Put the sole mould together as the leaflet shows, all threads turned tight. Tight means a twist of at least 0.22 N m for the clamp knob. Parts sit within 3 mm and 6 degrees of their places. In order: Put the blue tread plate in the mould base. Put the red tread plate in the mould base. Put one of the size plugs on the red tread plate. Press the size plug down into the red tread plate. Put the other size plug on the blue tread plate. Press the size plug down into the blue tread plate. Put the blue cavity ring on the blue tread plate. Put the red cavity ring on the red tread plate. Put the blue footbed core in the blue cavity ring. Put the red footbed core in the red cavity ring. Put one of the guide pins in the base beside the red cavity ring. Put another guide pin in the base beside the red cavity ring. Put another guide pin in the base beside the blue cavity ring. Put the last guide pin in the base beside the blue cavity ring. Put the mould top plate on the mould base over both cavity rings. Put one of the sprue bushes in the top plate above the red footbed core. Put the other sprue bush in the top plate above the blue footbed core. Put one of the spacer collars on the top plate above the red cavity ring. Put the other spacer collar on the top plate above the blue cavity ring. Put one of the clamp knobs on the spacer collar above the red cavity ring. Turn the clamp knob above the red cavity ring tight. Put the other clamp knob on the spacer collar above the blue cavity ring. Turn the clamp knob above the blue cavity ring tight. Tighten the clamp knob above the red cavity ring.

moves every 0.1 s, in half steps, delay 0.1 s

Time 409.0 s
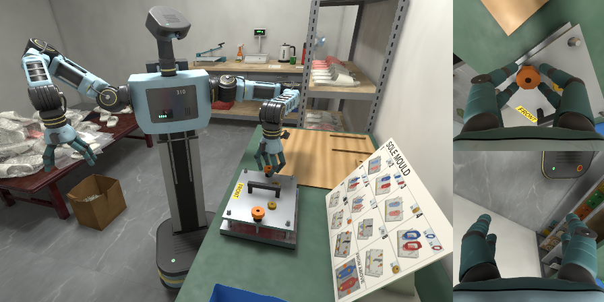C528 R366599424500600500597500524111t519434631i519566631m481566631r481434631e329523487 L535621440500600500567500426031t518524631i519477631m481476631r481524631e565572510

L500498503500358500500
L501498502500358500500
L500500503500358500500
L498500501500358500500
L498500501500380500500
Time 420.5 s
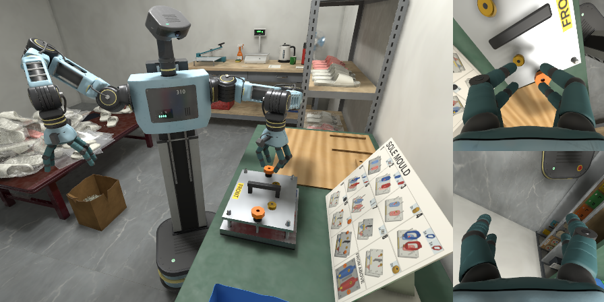C528 R366600424500600500597500524111t519434631i519566631m481566631r481434631e329523487 L535608426499600501423499564035t518525631i519474631m481475631r481525631e563572496

L493500432499402498500
L491500432499402498500
L486500433499402498500
L483500435499404498500
L479500436499404498500
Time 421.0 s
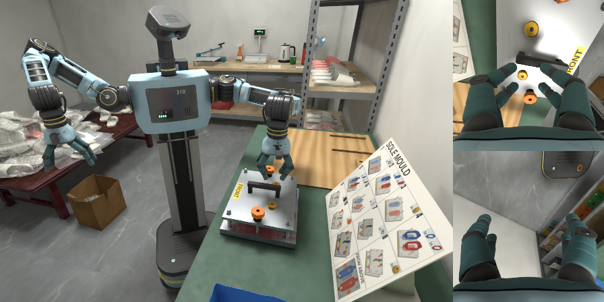C528 R366600424500600500597500524111t519434631i519566631m481566631r481434631e329523487 L534608412499600501400499503035t518525631i519474631m481475631r481525631e557573483

L474500437499402498500
L470500437498402497500
L468500439498402497500
L462500441498404497500
L459500440497404500500
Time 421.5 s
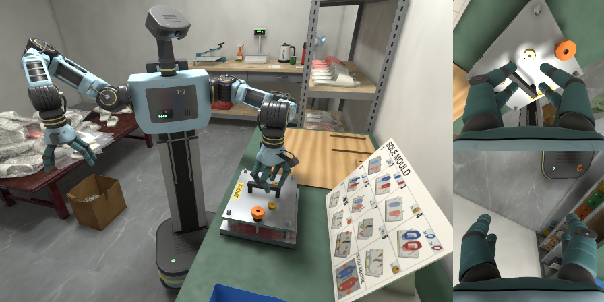C528 R366600424500600500597500524111t519434631i519566631m481566631r481434631e329523487 L528609399500600501420501440035t518525631i519474631m481475631r481525631e549573471

L458502442497404500500
L457506444497404500500
L461514449499412498500
L466520458499424498500
L474528469499446498500
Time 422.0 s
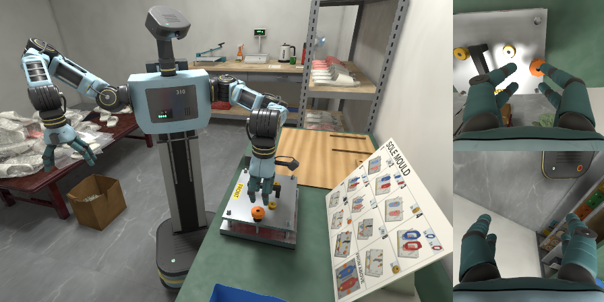C528 R366600424500600500597500524111t519434631i519566631m481566631r481434631e329523487 L520610388500600501471501404035t518525631i519474631m481475631r481525631e538572461

L484532482497464500500
L494524492
L499514498
hold
hold
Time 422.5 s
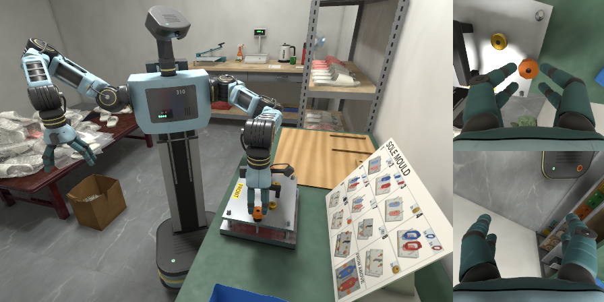C528 R366600424500600500597500524111t519434631i519566631m481566631r481434631e329523487 L518615384500600500492500400035t518525631i519474631m481475631r481525631e533574458

L500500503500500500500
hold
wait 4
L502502503500490500500
L504506502501482502500
L505514504501474502500
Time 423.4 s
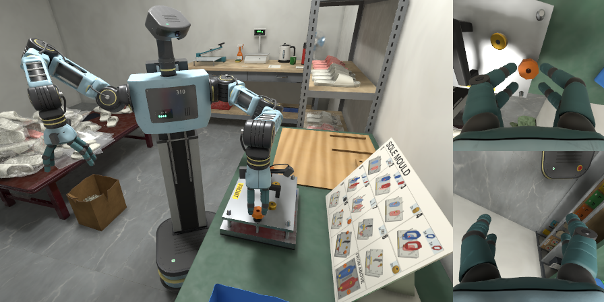C528 R366600424500600500597500524111t519434631i519566631m481566631r481434631e329523487 L517615384500600500494500400035t518525631i519474631m481475631r481525631e533574458

L504522502501472502500
L504530502500478500500
L502532503
L502524503
hold
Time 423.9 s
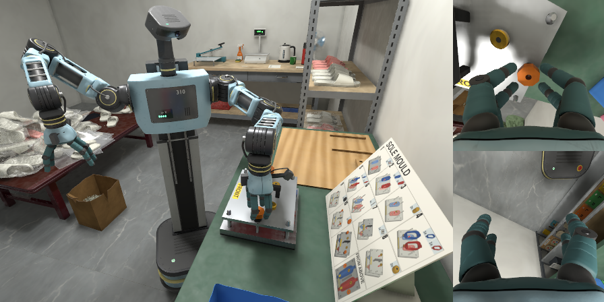C528 R366600424500600500597500524111t519434631i519566631m481566631r481434631e329523487 L518620384500600500508500400035t518525631i519474631m481475631r481525631e533576458

hold
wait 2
Lt500495500i500505500m500506500r500495500
hold
Lt500495500i500505500r500495500
Lt500495500i500505500m500506500r500495500
